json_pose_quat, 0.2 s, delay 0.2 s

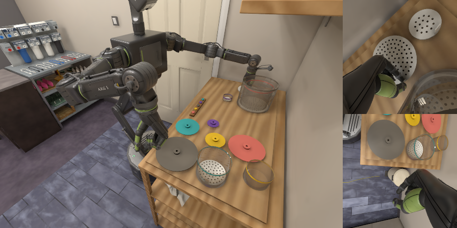R 500 -451 254, -13 -59 -79, 39 70 -59, 4, tips 16 33 124, 16 60 125, 7 44 74, -10 40 66, -22 39 59. L 559 485 38, 8 -46 -88, 14 -87 47, 0, tips 15 -37 124, 16 -55 125, 6 -44 74, -10 -40 66, -21 -39 59. Base. Camera 774 -630 635, -51 60 -62, 77 63 -3
{"right": {"position": [0.500, -0.451, 0.254], "rotation": [0.003, 0.212, 0.923, -0.322], "gripper": 0.004, "thumb": [0.016, 0.033, 0.124], "index": [0.016, 0.060, 0.125], "middle": [0.007, 0.044, 0.074], "ring": [-0.010, 0.040, 0.066], "little": [-0.022, 0.039, 0.059]}, "left": {"position": [0.559, 0.485, 0.038], "rotation": [0.242, 0.967, 0.078, 0.019], "gripper": 0.000, "thumb": [0.015, -0.037, 0.124], "index": [0.016, -0.055, 0.125], "middle": [0.006, -0.044, 0.074], "ring": [-0.010, -0.040, 0.066], "little": [-0.021, -0.039, 0.059]}, "base": [0.000, 0.000, 0.000]}

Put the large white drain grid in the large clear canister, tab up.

{"right": {"gripper": 0.003, "index": [0.016, 0.059, 0.125], "little": [-0.021, 0.039, 0.058]}, "left": {"position": [0.560, 0.485, 0.091], "rotation": [0.242, 0.967, 0.078, 0.023], "thumb": [0.016, -0.051, 0.119], "index": [0.018, -0.041, 0.120], "middle": [0.006, -0.044, 0.069], "ring": [-0.010, -0.040, 0.061], "little": [-0.020, -0.039, 0.055]}}
